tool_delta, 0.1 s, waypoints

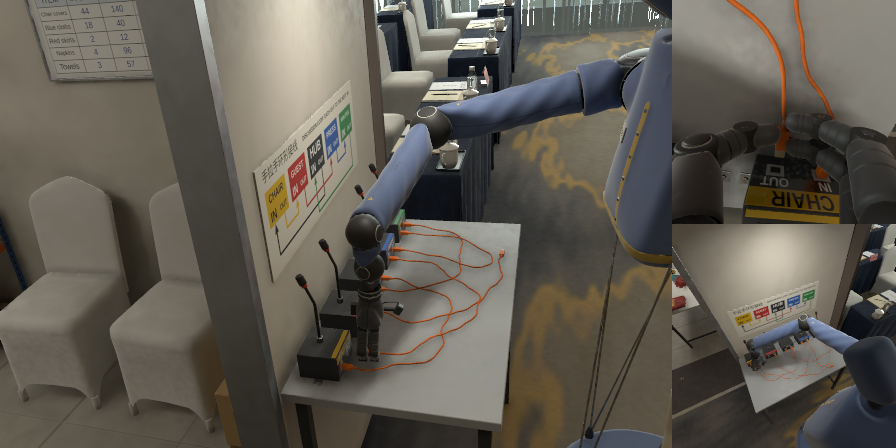R -18 1056 1321, -6 100 -2, -17 -3 -98, 5, tips 0 -15 159, 15 11 161, -15 13 161. Base. Camera 1085, -5 45 89, 99 10 0

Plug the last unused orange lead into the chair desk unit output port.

R493500500500499499495t500517489i500485491m500483491 B500501500
